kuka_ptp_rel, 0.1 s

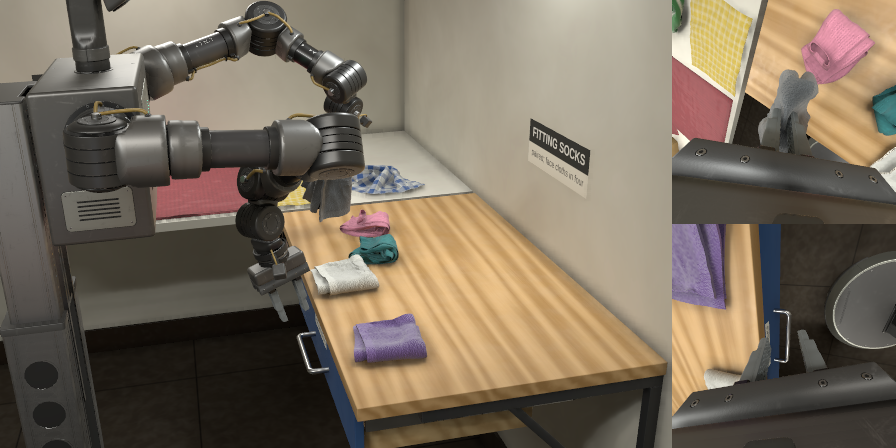R joints 88 -1 -122 123 -71 -32 108, 381 -70 855, 26 1 -96, -93 -26 -26, 39. L joints 108 27 -136 83 -78 9 -28, 560 425 985, -9 43 -90, 18 -88 -44, 11. Torso joints 783. Base. Camera 214 -1501 1608, 17 91 -37, 98 -19 -3

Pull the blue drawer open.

R: PTP_REL {A1 -2.06, A2 -1.99, A3 -2.37, A4 -1.37, A5 -1.40, A6 -4.10, A7 4.69}
L: GRIP(5.9)
